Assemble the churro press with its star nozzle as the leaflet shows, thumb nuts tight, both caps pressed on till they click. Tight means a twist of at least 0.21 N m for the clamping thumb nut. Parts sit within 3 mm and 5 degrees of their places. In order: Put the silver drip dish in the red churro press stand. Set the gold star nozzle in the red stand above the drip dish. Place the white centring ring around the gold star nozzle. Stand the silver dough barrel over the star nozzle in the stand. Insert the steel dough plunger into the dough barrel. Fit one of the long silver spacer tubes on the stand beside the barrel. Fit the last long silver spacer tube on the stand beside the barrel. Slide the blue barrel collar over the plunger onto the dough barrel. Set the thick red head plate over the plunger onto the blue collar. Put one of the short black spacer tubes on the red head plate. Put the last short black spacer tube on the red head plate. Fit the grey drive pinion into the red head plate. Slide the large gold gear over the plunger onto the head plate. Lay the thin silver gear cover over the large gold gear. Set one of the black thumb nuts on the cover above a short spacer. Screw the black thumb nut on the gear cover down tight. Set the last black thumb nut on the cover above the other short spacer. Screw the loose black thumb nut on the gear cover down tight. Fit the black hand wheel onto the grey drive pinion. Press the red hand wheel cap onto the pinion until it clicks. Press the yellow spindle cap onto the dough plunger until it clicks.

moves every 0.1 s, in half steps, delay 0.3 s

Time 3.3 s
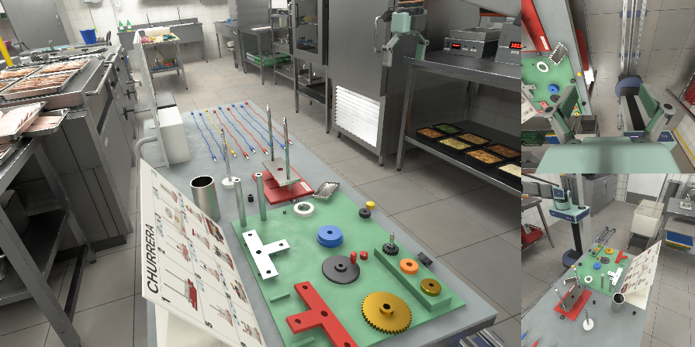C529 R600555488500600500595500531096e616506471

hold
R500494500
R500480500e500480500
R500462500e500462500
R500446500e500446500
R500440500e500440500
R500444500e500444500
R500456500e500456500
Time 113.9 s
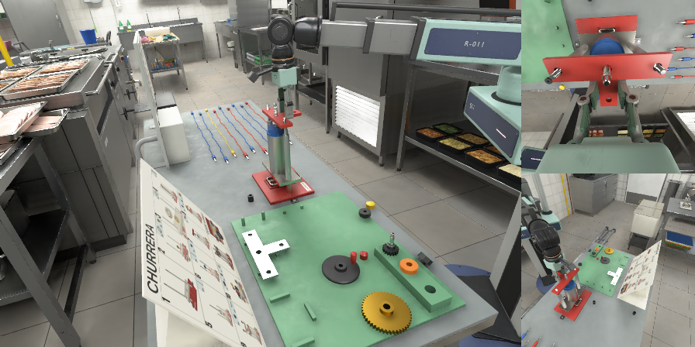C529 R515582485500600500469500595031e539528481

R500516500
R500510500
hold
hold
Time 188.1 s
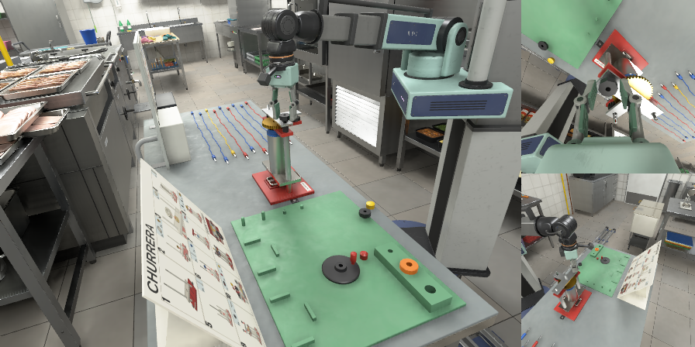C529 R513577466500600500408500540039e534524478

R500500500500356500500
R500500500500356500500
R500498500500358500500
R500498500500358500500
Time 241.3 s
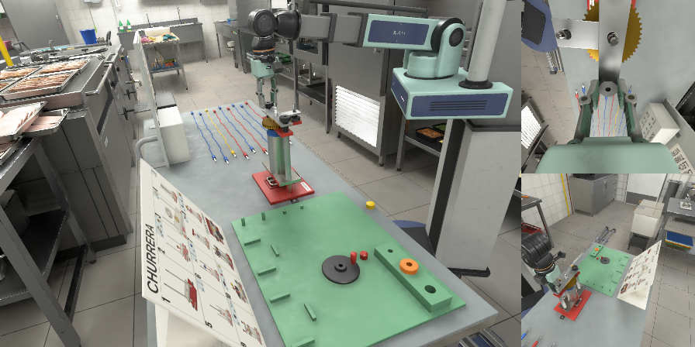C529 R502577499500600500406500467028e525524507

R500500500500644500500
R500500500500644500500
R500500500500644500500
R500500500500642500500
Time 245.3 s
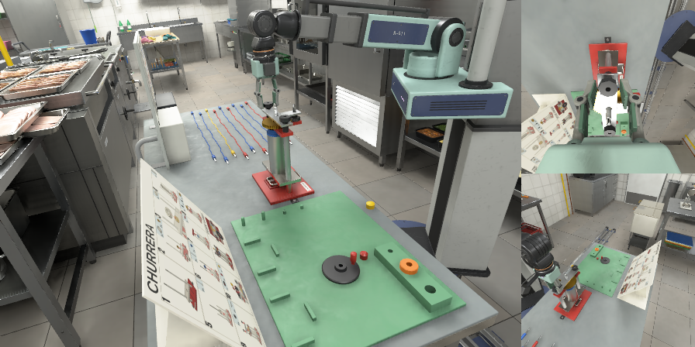C529 R502577499500600500591500542039e525525506

R500500500500358500500
R500500500500356500500
R500500500500356500500
R500500500500356500500
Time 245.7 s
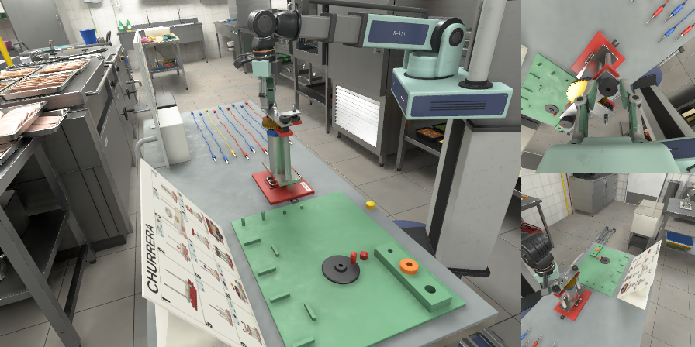C529 R502577499500600500534500594039e525525507

R500500500500358500500
R500500500500358500500
R500500500500358500500
R500500500500356500500
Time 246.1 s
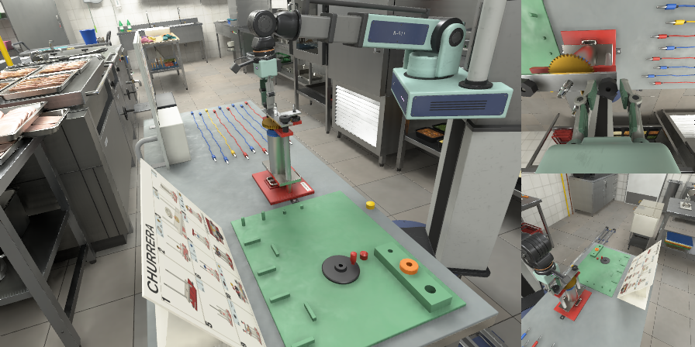C529 R502577499500600500458500591039e525525507

R500500500500356500500
R500500500500356500500
R500500500500358500500
R500500500501358502500
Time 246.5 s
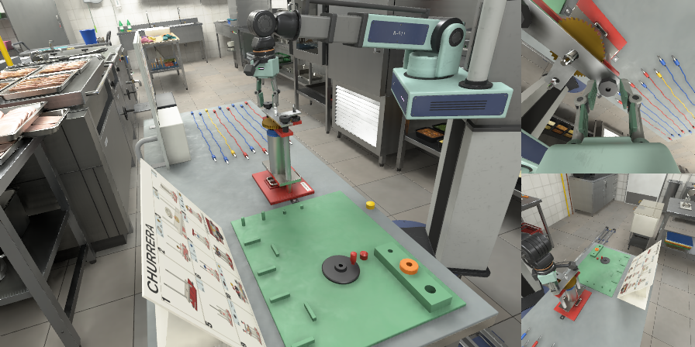C529 R502577499500600500406500534039e525525507

R500500500501358502500
R500500500500358500500
R500500500500356500500
R500500500500364500500
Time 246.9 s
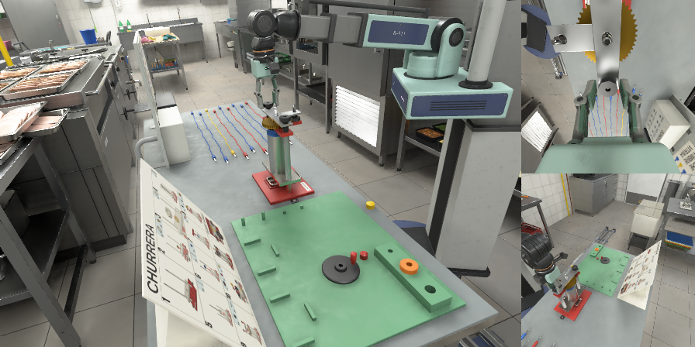C529 R502577499500600500409500458039e525525507

R500500500500400500500
hold
R500500500500478500500
R500500500500494500461
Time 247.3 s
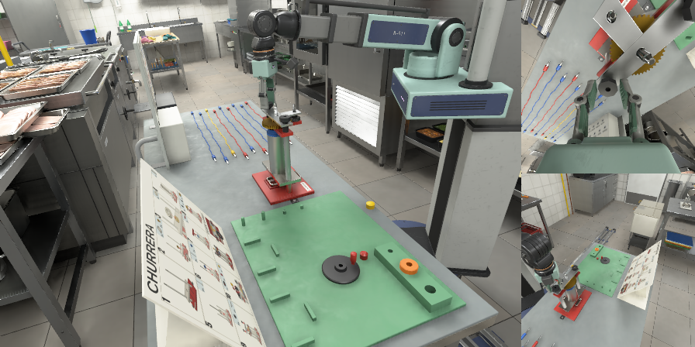C529 R502577499500600500464500407039e525525507

hold
hold
hold
R500500500500506500500
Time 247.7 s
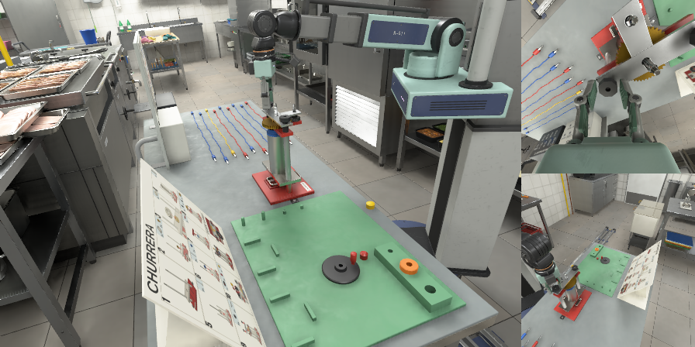C529 R502577499500600500480500402036e525525507

R500500500500544500500
R500500500500586500500
R500500500500620500500
R500500500500636500500
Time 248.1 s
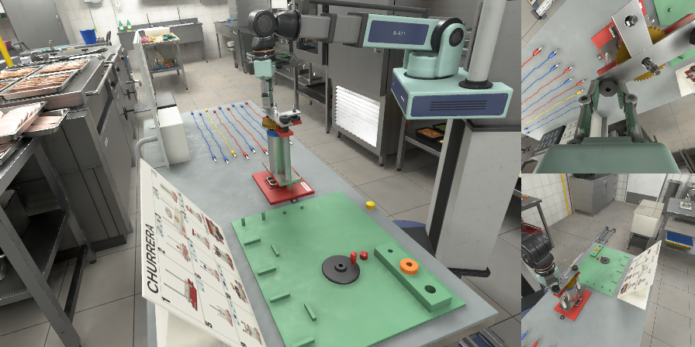C529 R502577499500600500478500402028e525525507

R500500500500640500500
R500500500500642500500
R500500500500644500500
R500500500500644500500
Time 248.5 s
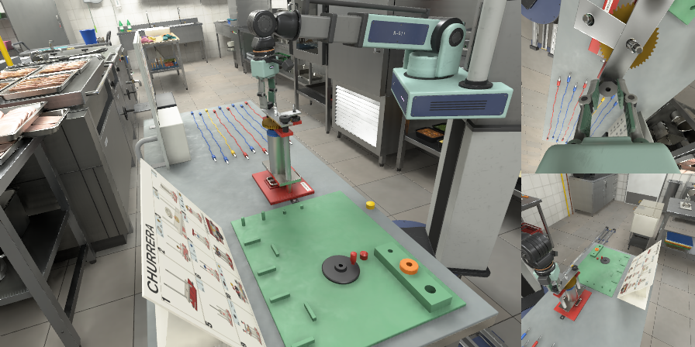C529 R502577499500600500425500433028e525525507

R500500500500644500500
R500502500500642500500
R500502500500642500500
R500502500500642500500
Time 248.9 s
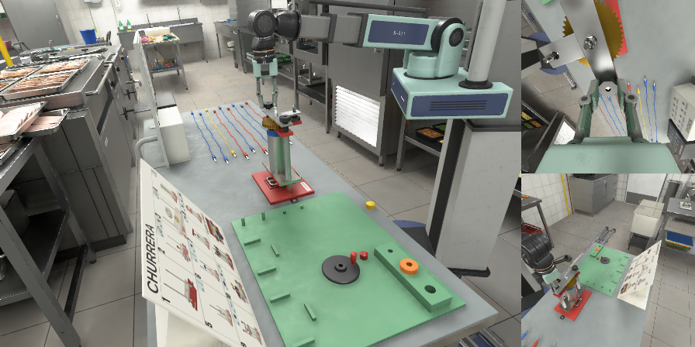C529 R502577499500600500400500506028e525525507

R500502500500644500500
R500502500500644500500
R500502500500644500500
R500502500500644500500
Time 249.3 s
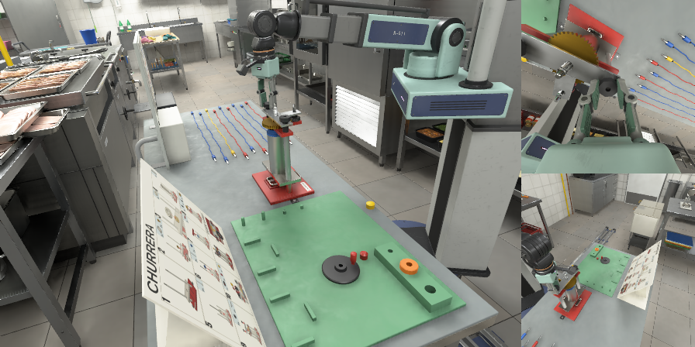C529 R502577499500600500433500574028e525525507

R500502500500644500500
R500502500500642500500
R500502500500642500500
R500502500500642500500
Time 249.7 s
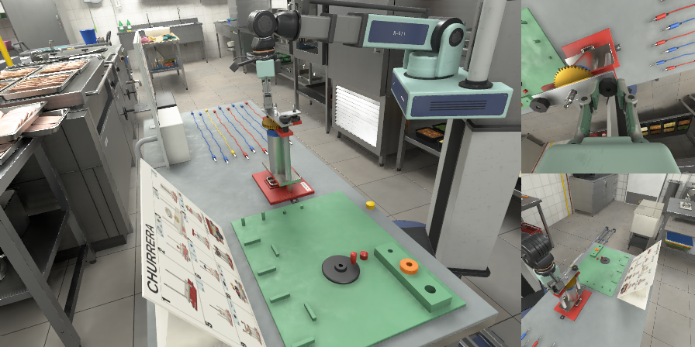C529 R502577499500600500506500600028e525525507

R500502500500644500500
R500502500500644500500
R500502500500644500500
R500502500500642500500
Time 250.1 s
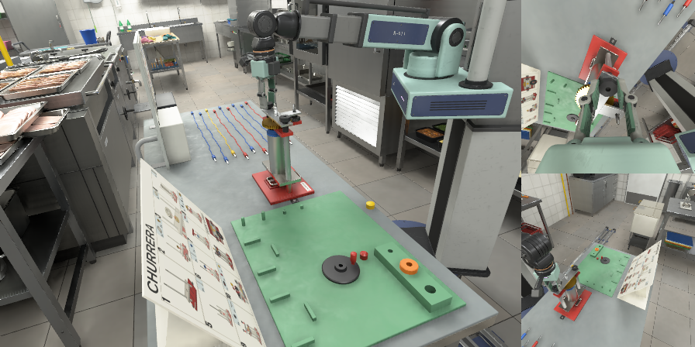C529 R502577499500600500574500567028e525525507

R500502500500642500500
R500502500500642500500
R500502500500644500500
R500502500500636500500
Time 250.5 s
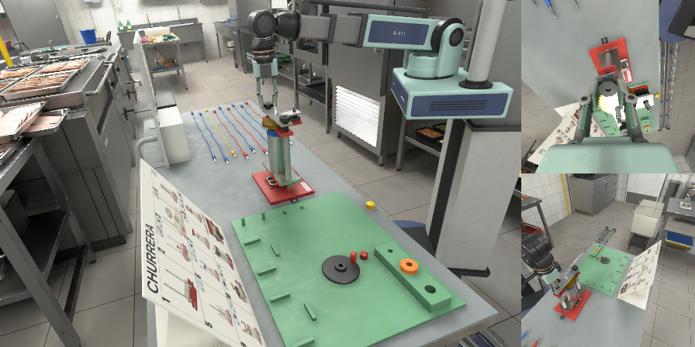C529 R502577499500600500600500495028e525525507

R500502500500600500500
R500502500500558500500
hold
hold
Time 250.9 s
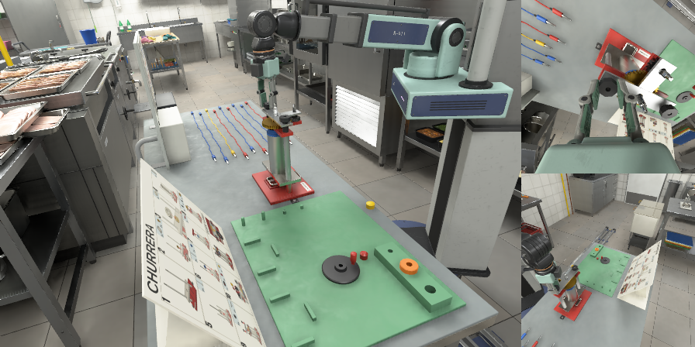C529 R502578499500600500568500427028e525525507

hold
hold
R500502500500498500510
hold
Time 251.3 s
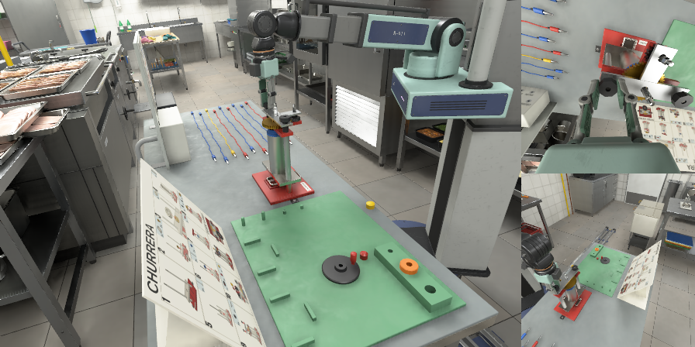C529 R502578499500600500555500416028e525525507

hold
R500500500
R500498500500476500500
R500498500500436500500
R500500500500396500500
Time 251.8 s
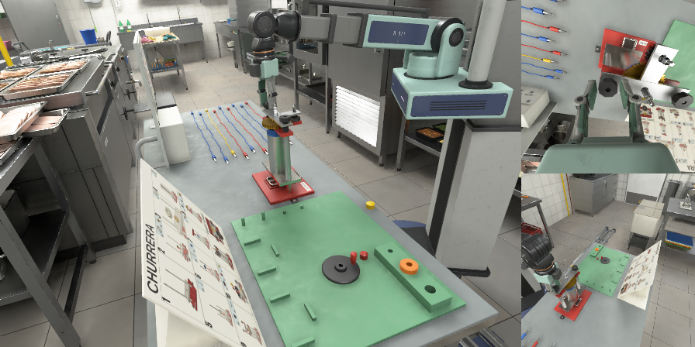C529 R502578499500600500555500417039e525525507

R500500500500370500500
R500500500500360500500
R500500500500358500500
R500500500500358500500
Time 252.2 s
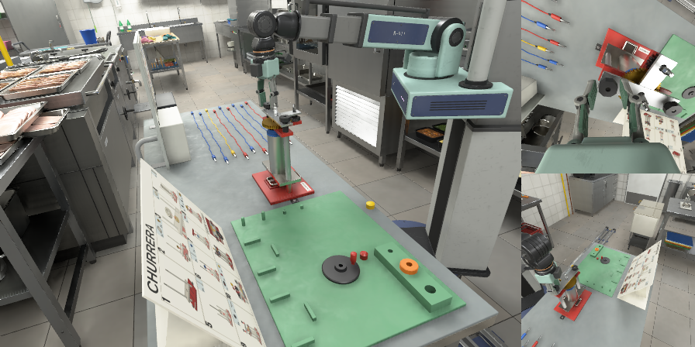C529 R502578499500600500575500434039e525525507

R500500500500358500500
R500500500500356500500
R500500500500356500500
R500500500500356500500
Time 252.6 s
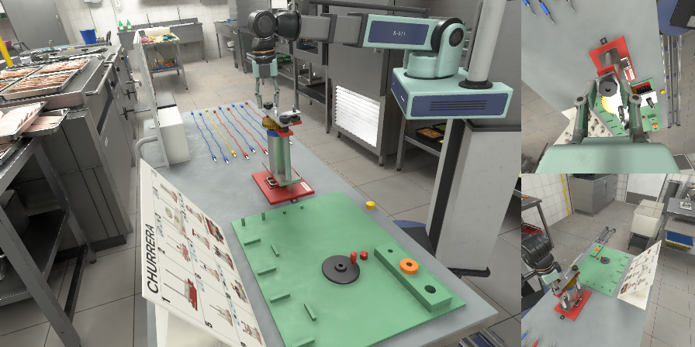C529 R502578499500600500600500504039e525525507

R500500500500358500500
R500500500500358500500
R500500500500358500500
R500500500500356500500
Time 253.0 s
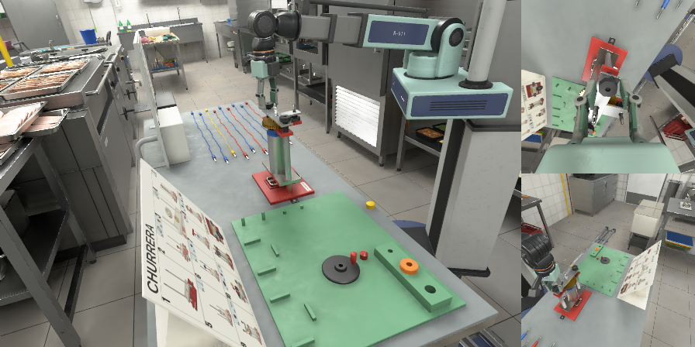C529 R502578499500600500567500574039e525525507

R500500500500356500500
R500500500500356500500
R500500500500358500500
R500500500500358500500
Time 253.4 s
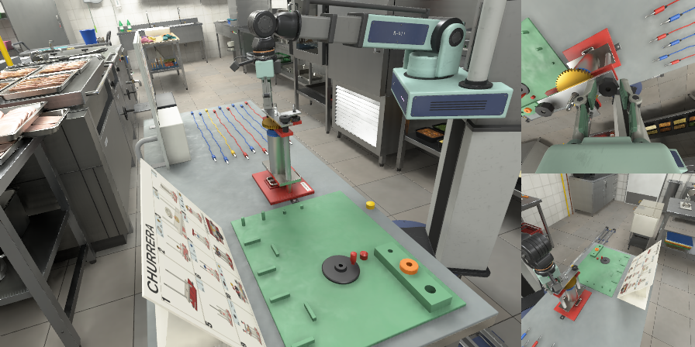C529 R502578499500600500496500600039e525525507

R500500500500358500500
R500500500500356500500
R500500500500356500500
R500500500501356502500
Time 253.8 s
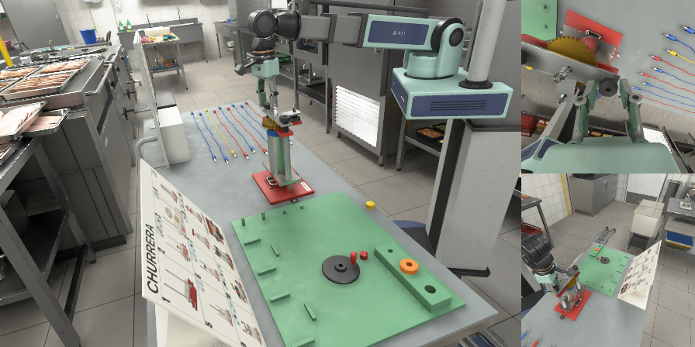C529 R502578499500600500426500568039e525525507

R500500500501358502500
R500500500500358500500
R500500500500358500500
R500500500500356500500
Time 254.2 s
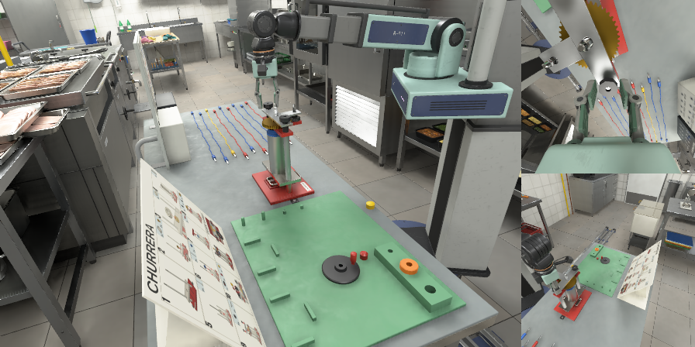C529 R502578499500600500400500495039e525525507

R500500500500356500500
R500500500500380500500
R500500500500422500500
hold
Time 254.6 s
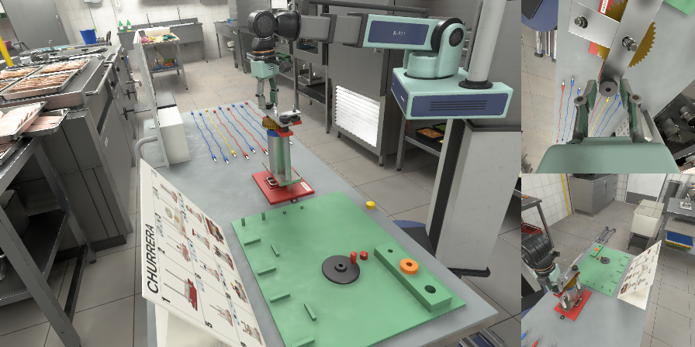C529 R502578499500600500432500426039e525525507

hold
R500500500500498500461
hold
hold
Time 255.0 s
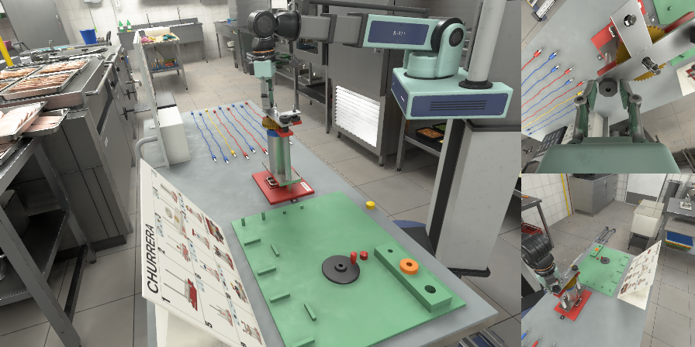C529 R502578499500600500479500402039e525525507

hold
hold
hold
R500500500500524500500
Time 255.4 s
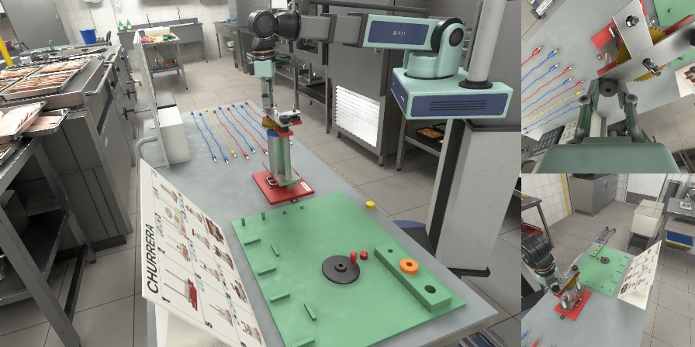C529 R502578499500600500480500402029e525525507

R500500500500564500500
R500500500500606500500
R500500500500630500500
R500500500500640500500
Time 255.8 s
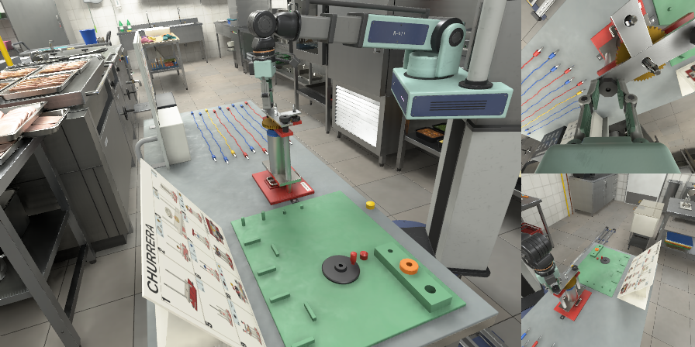C529 R502578499500600500475500403028e525525507

R500500500500642500500
R500500500500642500500
R500500500500642500500
R500500500500642500500
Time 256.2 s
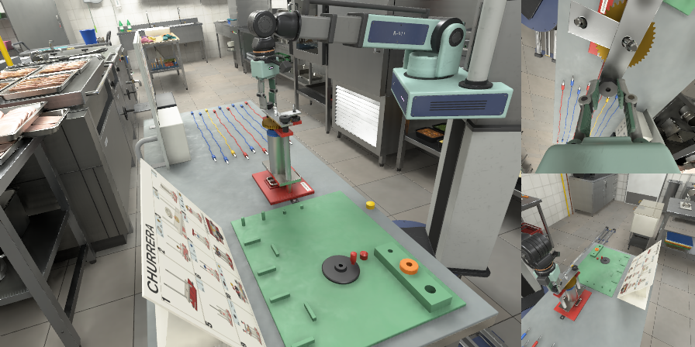C529 R502578499500600500419500441028e525525507

R500500500500644500500
R500500500500644500500
R500500500500644500500
R500500500500642500500
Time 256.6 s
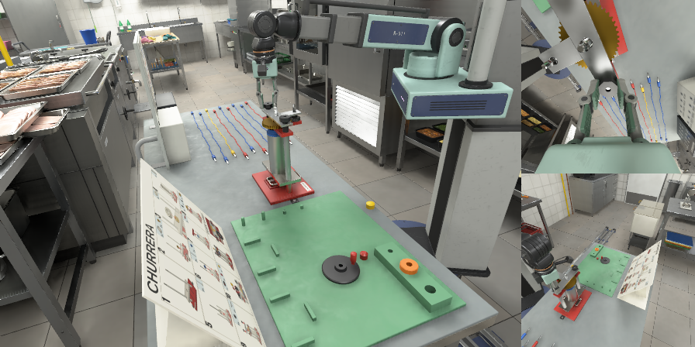C529 R502578499500600500401500515028e525525507

R500502500500642500500
R500502500500642500500
R500502500500644500500
R500502500500644500500
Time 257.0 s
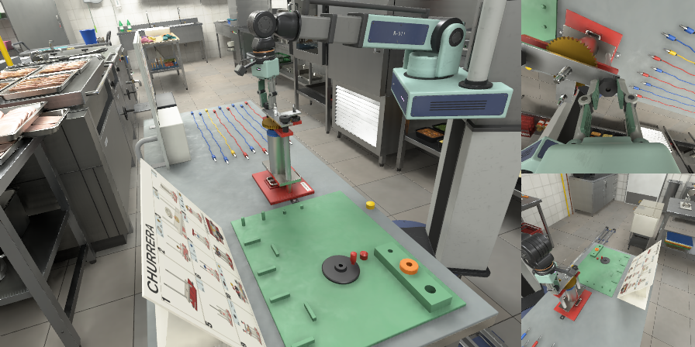C529 R502578499500600500441500581028e525525506

R500502500500644500500
R500502500500642500500
R500502500500642500500
R500502500500642500500
